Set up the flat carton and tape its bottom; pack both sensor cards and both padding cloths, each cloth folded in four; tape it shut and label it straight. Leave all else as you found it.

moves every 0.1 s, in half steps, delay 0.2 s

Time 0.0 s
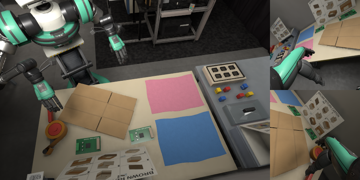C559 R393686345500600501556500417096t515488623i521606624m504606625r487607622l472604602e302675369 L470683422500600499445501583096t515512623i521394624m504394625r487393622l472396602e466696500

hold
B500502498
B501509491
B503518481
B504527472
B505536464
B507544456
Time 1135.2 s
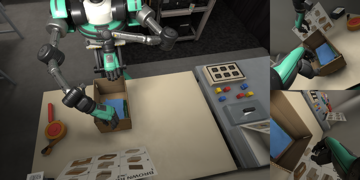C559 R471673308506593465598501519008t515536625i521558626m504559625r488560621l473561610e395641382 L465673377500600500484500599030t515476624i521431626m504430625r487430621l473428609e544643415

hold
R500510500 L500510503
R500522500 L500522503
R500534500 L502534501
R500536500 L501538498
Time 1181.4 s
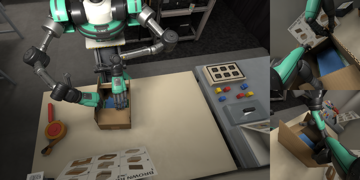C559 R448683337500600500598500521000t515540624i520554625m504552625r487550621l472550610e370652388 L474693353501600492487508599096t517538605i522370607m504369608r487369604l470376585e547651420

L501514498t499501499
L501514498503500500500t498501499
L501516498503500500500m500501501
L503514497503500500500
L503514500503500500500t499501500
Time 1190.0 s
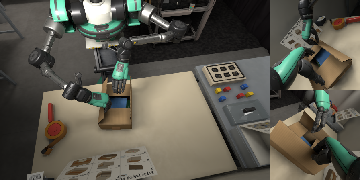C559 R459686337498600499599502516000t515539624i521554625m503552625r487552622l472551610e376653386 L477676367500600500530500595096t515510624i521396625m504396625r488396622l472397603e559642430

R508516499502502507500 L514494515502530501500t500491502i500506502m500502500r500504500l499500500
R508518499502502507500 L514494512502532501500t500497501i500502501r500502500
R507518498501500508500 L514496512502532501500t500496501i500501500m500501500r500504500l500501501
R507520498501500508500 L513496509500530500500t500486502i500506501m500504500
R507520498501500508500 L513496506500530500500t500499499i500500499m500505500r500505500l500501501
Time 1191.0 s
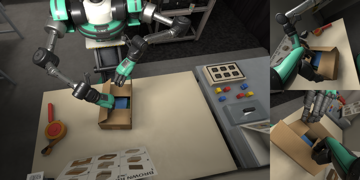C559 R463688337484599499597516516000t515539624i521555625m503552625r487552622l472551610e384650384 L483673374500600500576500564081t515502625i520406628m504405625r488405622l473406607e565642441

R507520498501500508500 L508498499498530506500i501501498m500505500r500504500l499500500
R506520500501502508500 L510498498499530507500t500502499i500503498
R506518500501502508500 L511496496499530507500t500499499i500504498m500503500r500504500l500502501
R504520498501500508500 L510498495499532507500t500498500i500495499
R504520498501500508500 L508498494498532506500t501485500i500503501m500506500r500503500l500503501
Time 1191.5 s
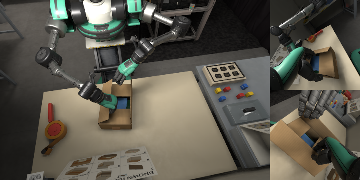C559 R464690337476597498596524515000t515539624i521555625m503553625r487552622l472551609e389648383 L485671374495600499591505541073t515497625i521408626m504410625r488409622l473408608e566643442

R504520498501500508500 L507498492498530506500t500497500i500505500m500503500
R504518498501500508500 L507498492498530506500t500499500m500503500r500503500l500503500
R503518500501500508500 L507498492499526507500t499500500i500498500m500502500l500501500
R503518500500502506500t499517493r501494497 L505498491499524504500t500491499i500499500m500504499r500502500l500501500
R503518500502502504500 L504500493500518503500t500501500i500503500m500501500
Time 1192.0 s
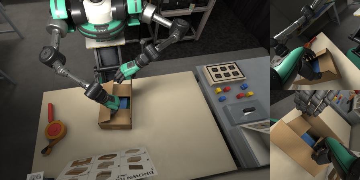C559 R465691337467594498593533516000t515539624i521555626m503553625r487552622l472551609e395646383 L487671372489599499598511514063t515491625i521412626m504414625r488413622l473412609e564645439

R500516500500500503500 L502500494500512503500t500503500i500502499
L503500497500506503500i500503499
Li500503500
hold
hold
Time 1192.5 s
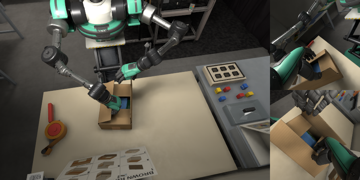C559 R466692337463593498592536516000t515539623i521555625m503552625r487552622l472551609e398646383 L488670371485599500599515503061t515490625i521413625m504416625r488414622l473412609e562647436

hold
hold
L500502497
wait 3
R498510499503502497500t499509498i500494498m500498499r501497498l500499500
R500510500501504496500t501500500i500499500m500499500r500499500l501500500
R503510500500504494500t500499500i500501500m500501500r500501500l500501500
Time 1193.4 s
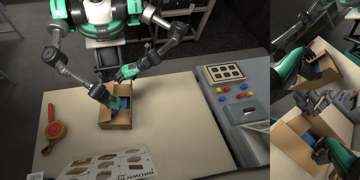C559 R466692337463593498592536516000t515539623i521555625m503552625r487552622l472551609e398646383 L488671371485599500599515503060t515490625i521416626m504416625r488414622l473412609e562647436

R503508500500502494500t500501500i500499500m500500499r500499500
R501506498502502494500t500501500i500500499m500501500r500501500l500501500
R501506498502504494500
R503506500500504494500t500496499i500506499m500508500r500503498l500505500
R503504500500504494500t500490499i500512499m500513499r501514499l500516500
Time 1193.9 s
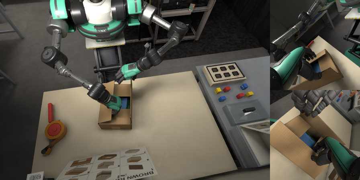C559 R467693338467594499593533514004t515536624i521556626m503554625r487553623l472552610e397647383 L488671371486599500599514503060t515490625i521416626m504416625r488414622l473412609e562647436

Rt501488499i500511500m501511500r501511499l500516500
Rt501490500i500505500r501510500l501510500
Rt501494500l501503499
hold
Rt500501501l500501500
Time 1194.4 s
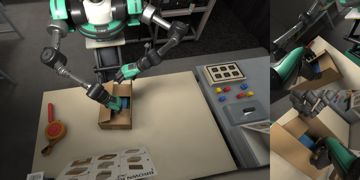C559 R468693338470595500595530511030t515522623i521568625m504566625r488565621l472568610e396647383 L488671371486599500599514503060t515490625i521416626m504416625r488414622l473412609e562647436

Rt500503501
Rt500505501
Rt500503500i500501501m500499500r500499500l500499500
R498506499500500497500t500509499i500498500m500498499r500495500l500494500
R498508499501500493500l500495500
R497510500499502489500t500506499i500500499m500501500r500499500l500499500e474508499
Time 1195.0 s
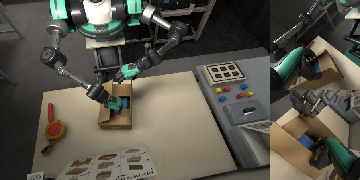C559 R468693338470595500595530511032t515519625i521567625m504566625r488567621l472569609e396647383 L488671371486599500599514503060t515490625i521416626m504416625r488414622l473412609e562647436

R499510502499502486500t500502499i500504500m500505500r500506500l500507500
R499510502500502484500t500496500i500510501m500511501r500511500l500511500
R498510499500502484500t500499501i500506501m500506501r500508500
R496512499500502484500t501495501i500507500m500507500r500508500l500508500
R496512499500502484500t501498501i500503500m500503500r500504500l500504500
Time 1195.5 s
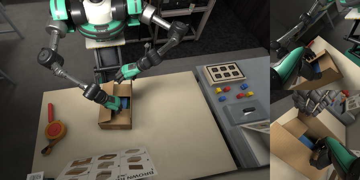C559 R468694338479598500597521510034t515521624i521570625m504570625r488569622l472571610e390649384 L488671371486599500599514503060t515490625i521416626m504416625r488414622l473412609e562647436

R496514499502502483500t501496500i500504500m500505500r500505500l500505500
R494512498500502484500i500502500m500502500l500502500
R496514499500502484500t501498500i500502500m500502500l500502500
R496516499500502484500r500501500
R498518499502500483500
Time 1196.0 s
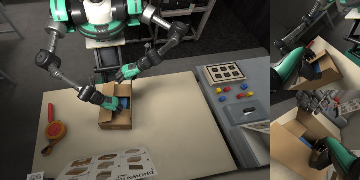C559 R468695338492600500599508508048t515514624i521577626m504578626r488578622l472580610e384654385 L488671371485599500599515503060t515490625i521416626m504416625r488414622l473412609e562647436

R498518499502500483500t501501500
R497520497500500484500
R497518497500500484500
R498518499502500483500t500501500
R498516499502500483500t500502500
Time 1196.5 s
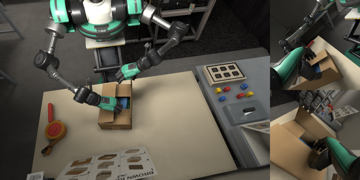C559 R469696338505600500600495508050t515513624i521578625m504578625r488579621l472581610e380658387 L488671371485599500599515503060t515490625i521416626m504416625r488414622l473412609e562647436

R497516500500500484500
R497514500499500486500
R498512499501500490500
R500510500501500493500t500503501
L501500498
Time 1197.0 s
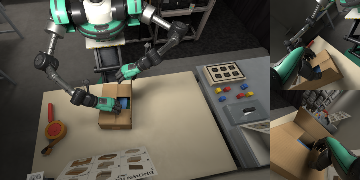C559 R469698338518598500598483508050t515513624i521578625m504578625r488579621l472581610e376663389 L488671371486599500599514503060t515490625i521416626m504416625r488414622l473412609e562647436

R500512500501500496500t499504500
R501512498
Rt500505500
Rt500502500r500499500l501499500 L501500496
Rt500506500i500497500m500498500 L505502488500500497500e498494496
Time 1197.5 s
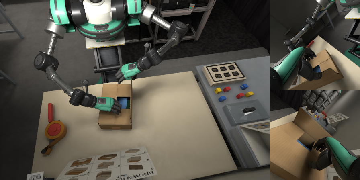C559 R469698338521598500598479508050t515513625i521578625m504578625r488579621l472581610e376664390 L488671371486599500599514503060t515490625i521416626m504416625r488414622l473412609e562647436

R501514498t500511499i500495499m500497499r500498500l500498500 L509502481500502497500e495492490
Rt501518498i500491499m500495499 L511506475500504497500
Rt501517497m500496499r500497500l500497500 L512510471
R503512500t502517496i500491499m500494499 L510512474500504497500
Rt501507499i500495500m500495500r500496500l500496500 L509512481501504496500
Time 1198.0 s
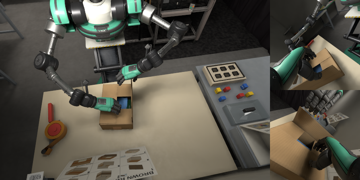C559 R469698338521598500598480508038t514521624i521573625m504575625r488577622l472579610e376664390 L489671368487599500599513501060t515490625i521416626m504416625r488414622l473412609e561646434

Rt500488503i500504501m500500501 L504514490
R499506502t500487504i500504501m500500501r500497500l500499500 L501516496500500497500
R497508500t500487504r500497500l500498500 L498522499
R493512499t500491503i500499500m500498500r500497500l500498500 L497526500500500497500
R490512499t501497502i500497500m500499500l500497500 L496526499
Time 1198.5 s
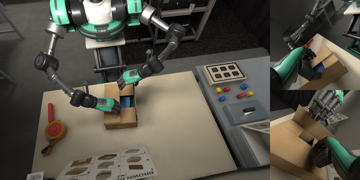C559 R470699338522598500597478508023t515533622i521570625m504571625r488573622l472575610e376664390 L491675364490599501599510499060t515490625i521416626m504416625r488414622l473412609e558647431

Rt501503500i500494499m500497500r500498500l500497500 L496524499
R491510498t501505499i500493499m500496499 L496518499
Rt500488502i500501500m500499500 L497514500
Rt500484503
Rt500481504
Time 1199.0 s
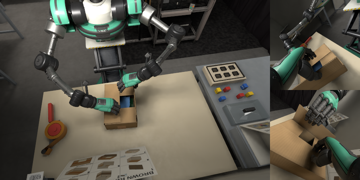C559 R468699338522598500597478508013t515538622i521564624m504568625r488569621l472571610e375665391 L490681364491600501600509499061t515491625i521416626m504416625r488414622l473412609e558649431

Rt500481504
Rt500481503
Rt500481503
Rt500481502
Rt500482502
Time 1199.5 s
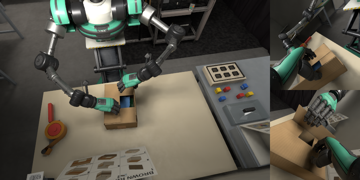C559 R469699338522598500597478508022t515530623i521568625m504568625r488569621l472571610e375664390 L490682364491600501600509499061t515491625i521416626m504416625r488414622l473412609e558650431

R493516499t500482502
R493518499
R493522499t499483502
R493524499
hold
Rt500482502
R493526496
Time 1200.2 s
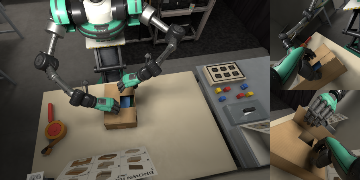C559 R469698338522598500597478508026t515527624i521568625m504568625r488569621l472571610e376664390 L490681364491600500600509499061t515491625i521416626m504416625r488414622l473412609e558650431

hold
hold
Rt500481502
hold
Rt499480502
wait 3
R491526498t499480501 L496502499498492499500
L493502502498486499500
Rt499479501 L490502502500488500500
L487502499500492500500
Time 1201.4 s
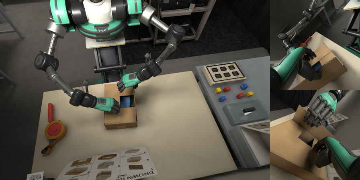C559 R469698338522598500597478508026t515527625i521568625m504568625r488569621l472571610e376664390 L490682364491600500600509501061t515491625i521416626m504416625r488414622l473412609e558650432

L487504497
L487504497501498498500
L485506495t502497500
L485506495t502496500
Rt500481501 L487508497t501495500
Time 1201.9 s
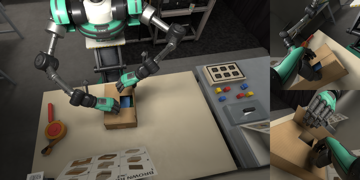C559 R469698338522598500597478508026t515526624i521568625m504568625r488569621l472571610e376664390 L487682364492600499599508508063t514494624i521416626m504416625r488414622l473412609e559650433

L487510497t501494500
L485510495t501493500
L485510495500500500500t501492500e497496495
L485512495
Rt500483501 L488512495500500500500t499491500
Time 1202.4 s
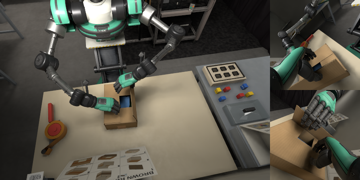C559 R469698338522598500597478508027t515525624i521568625m504568625r488569621l472571610e376664390 L485683364492600499599508508064t515495624i521416626m504416625r488414622l473412609e558650431

Rt500485501 L488514495501500498500
L487514494t498491500
Rt500486501 L485514495t498490500
L488516495500502500500
Rt500487502 L488516495t498489500
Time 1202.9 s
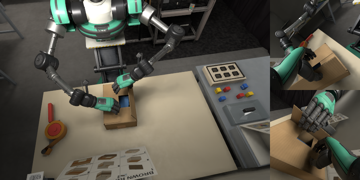C559 R469698338521598499597479508029t515523624i521568625m504568625r488569621l472571610e376664390 L482685364494600499599506509063t517494624i521416626m504416625r488414622l473412609e557650430

Rt500488502 L488516495500500500500t498490500
L488518495
L488518495
Rt500488501 L491516495t498492500
L494514495501500498500t498494500
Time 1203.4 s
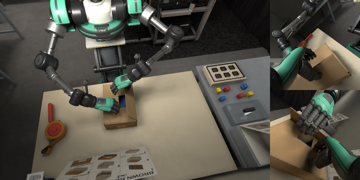C559 R469698338521598499597479508028t515524624i521568625m504568625r488569621l472571610e375664390 L480687364495600499600505508059t515490624i521416626m504416625r488414622l473412609e556651429

Rt500489501
Rt500489502 Lt499496500
L500508494500502503500
Rt500490502 Lt499497501
R497526497
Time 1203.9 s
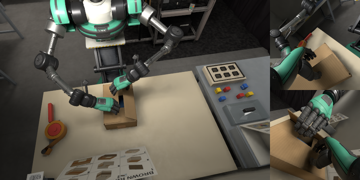C559 R468698338521598499597479508028t515525624i521568625m504568625r488569621l472571610e375664390 L479688364496600499600504509058t515488624i521416626m504416625r488414622l473412609e555651428

Lt499498501
L497510495t499498500
L494512495t499499500
L491512495502498501500
Rt500490501 L488514495
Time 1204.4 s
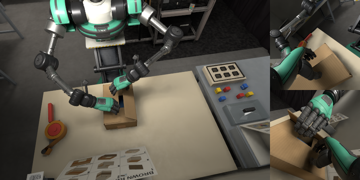C559 R468698338521598499597479508027t515525624i521568625m504568625r488569621l472571610e375664390 L478688364496600499600504508059t515489625i521416626m504416625r488414622l473412609e555651428

L488516495
Rt500491501 L488516495500500500500t499497499
L491516495500498500500
L493518496
L494518495t500495500
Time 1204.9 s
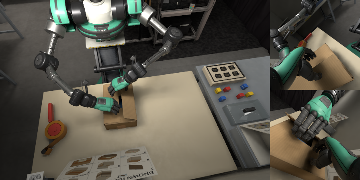C559 R468698338521598499597479508028t515525624i521568625m504568625r488569621l472571610e375664390 L476690364496600499599504509062t514493624i521416626m504416625r488414622l473412609e554652427

L494520495500500500500t500494500
Rt500492502 L495520496
L495520496501500498500
L495520496t500494501
L495520496
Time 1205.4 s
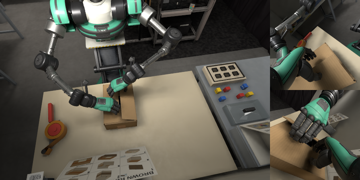C559 R468698338521598499597479508027t515526624i521568625m504568625r488569621l472571610e375664390 L475693363497600499599503510061t514492624i521416626m504416625r488414622l473412609e553653427

L497520497502502501500
L498522496501502498500
L498522496t501495500
L498520496
L498520496500500500500
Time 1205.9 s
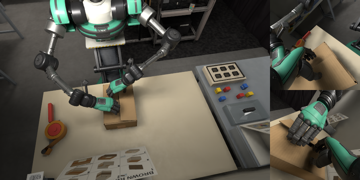C559 R468698338521598499597479508027t515526625i521568625m504568625r488569621l472571610e375664390 L474696363500600499600500510060t514491625i521416626m504416625r488414622l473412609e552654426

L500518497501500498500
L500516497t501496500
hold
Lt502496500
Lm500499500
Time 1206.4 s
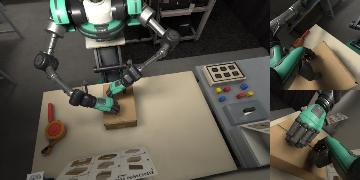C559 R468698338521598500597479508027t515526625i521568625m504568625r488569621l472571610e375664390 L473698363501600500600499510060t514491624i521416626m504416625r488414622l473412609e551654425

hold
Lt502496500i500499500
Rt499491500 L501512496
R497524497 L500516497m499499500
L500518497
Lt502496500
Rt500492502 L501518498
R497522497t500493502 L501520498
R497522500 L501520498501498498500t503496500
R497522500502498501500 L500520500501496498500
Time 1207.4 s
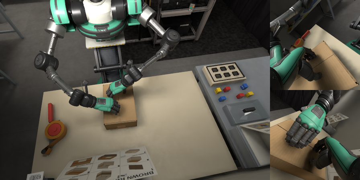C559 R468698338521598500597479508027t515526623i521568625m504568625r488569621l472571610e375664390 L473698363500600499600500510061t515491624i521416625m504415625r488414622l473412609e551655425

R496524502502496501500 L497520503i500498500
R496524505 L498520506501498498500m500499501
R495522506501498498500t502492502 L495520509501498498500
R495522509501498498500 L494520513501496498500i501496500m501498501
R492522512503496500500t505492502 L493520515
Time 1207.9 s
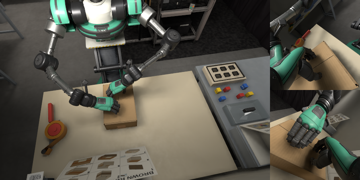C559 R468699339521598499597479510026t512527623i521568625m504568625r488569621l472571610e375664391 L473698364500600499599500512059t515491624i520417625m503416625r488414622l473412609e552655426

R493524515 L493520518504498498500i501495500
R493522515503498500500t509491503 L493520518i501496500
R493522515t511491503 L493520518m501497501
R494522513503498500500t512490503 L493520515504500498500t504498501
R495524509t513490502 L495520512m501496501
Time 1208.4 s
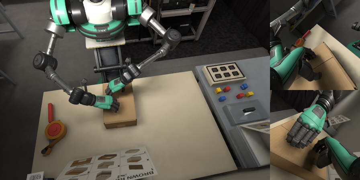C559 R467699341521598499597479512025t509528624i521568625m504568625r488569621l472571610e373665391 L471698366500600498599501514060t514490624i521415625m503416625r488414622l473412609e553655427

R496524507t514490502 L498520509m501496501
Rt515489502 Li500499501
Rt516489501 L499520507503500500500i500500501m501495501
Rt517489501 Lt506497500m501495501
Rt517489501 Lt505499500i501498500m501497501
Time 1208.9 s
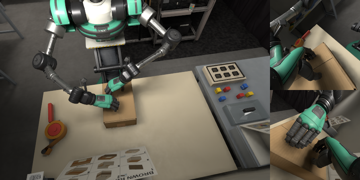C559 R467698342521598499597479513025t510527624i521568625m504568625r488569621l472571610e372665392 L470698368500600499599500515061t514491625i521414625m504416625r488414622l473412609e553655428

Lt502495500i501502500m500502500
R500500497500500500500 Lt502488500i500506500m499504500
R498498499503500500500 Lt502485499i500507500m499505500
R496498499t506489501i500503500m500503500r500503500l500503500 Lt502486499
R490484496504500501500t501496500 Lt502490499m500502500
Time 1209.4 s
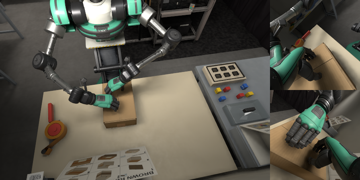C559 R467698342521598499597480513032t525521625i521568625m504568625r488569621l472571610e372665392 L470698368499600499599501515061t514491625i520415625m504415625r488414622l473412609e553655428

R488462490503500505500t498496500i500504500m500504500r500504500l500504500 Lt501497500i501504500
R482446484502500507500t491498500i500506500m500506500r500506500l501506500 Lt501501500i501502500m500499500
R473444482501500511500t489503499i500504500m500504500r500504500l501504500 L505520504t501503500i501501500
R462450480502500513500t491498499i500508500m500508500r500508500l500508500 Lt500504500
R456460480502500513500t495501499i500503500m500502500r500502500l500502500 Li501501500m500498500
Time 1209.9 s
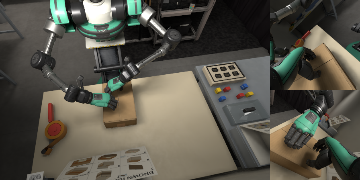C559 R463690341517598502598483513044t522515625i521574625m504574625r488575622l472577610e372662390 L470698368499600499599501515052t515484624i520416625m504418625r488414622l473412609e553655428

R456476480501500511500t498495500i500507500m500507500r500506500l500506499 Lt500505500i501500500
R456490480501502511500t499499500i500501500m500501500r500501500l500502500
R453500481501504508500t500494500i500506500m500507500r500507500l500507500
R452504479501504508500t500499500i500501500m500501500r500501500l500504500 Lt501505501
R449504479499504507500t500494500i500506500m500506500r500506500l500504499e478486504
